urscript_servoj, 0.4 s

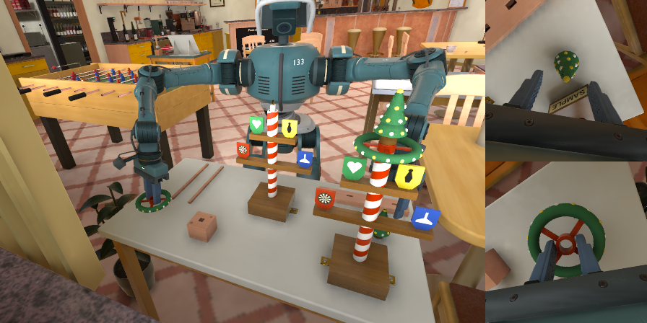R joints 98 49 -114 78 91 -68 -123, 566 -355 70, 15 -8 -99, -47 -88 0, 30. L joints 105 39 -121 72 -71 74 -32, 562 298 108, 0 0 -100, 86 52 -1, 65. Torso joints 281. Base. Camera 1142 64 550, -85 -19 -49, -19 98 -5
servoj([1.7093, 0.8487, -1.9944, 1.3540, 1.5873, -1.1839, -2.1386]) # right
rq_move(186) # right
servoj([1.8344, 0.6867, -2.1079, 1.2509, -1.2459, 1.2984, -0.5659]) # left
rq_move(104) # left
set_torso([0.281])
set_base([0.000, 0.000, 0.0000])

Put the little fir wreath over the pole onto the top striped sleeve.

servoj([1.8477, 0.7940, -1.9500, 1.5260, 1.6060, -1.3611, -1.8363]) # right
rq_move(209) # right
servoj([1.8335, 0.6868, -2.1081, 1.2510, -1.2463, 1.2972, -0.5659]) # left
set_base([0.000, 0.000, 0.0002])
